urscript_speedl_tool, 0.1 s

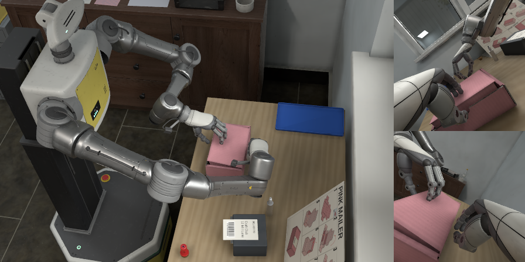R 107 1449 1106, -14 95 27, 21 -24 95, 6, tips 18 44 130, 24 63 133, 7 69 134, -12 73 131. L -25 1426 1176, 34 94 -7, -92 35 17, 41, tips 14 -23 134, 25 -79 136, 6 -81 136, -11 -79 131. Base. Camera 2259, -5 76 65, 100 6 0

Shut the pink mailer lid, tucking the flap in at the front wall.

speedl(in_tool([0.026, -0.093, -0.126, -0.25, -0.34, 0.42]), a=5) # right
rq_move(189) # right
set_thumb([0.000, 0.000, 0.000]) # right
set_index([0.000, 0.000, 0.000]) # right
set_middle([0.000, 0.000, 0.000]) # right
set_ring([0.000, 0.000, 0.000]) # right
speedl(in_tool([-0.004, 0.021, 0.040, 0.00, 0.00, 0.00]), a=5) # left
rq_move(156) # left
set_thumb([0.000, 0.000, 0.000]) # left
set_index([0.000, 0.000, 0.000]) # left
set_middle([0.000, 0.000, 0.000]) # left
set_ring([0.000, 0.000, 0.000]) # left
set_base([0.000, 0.000, 0.00])
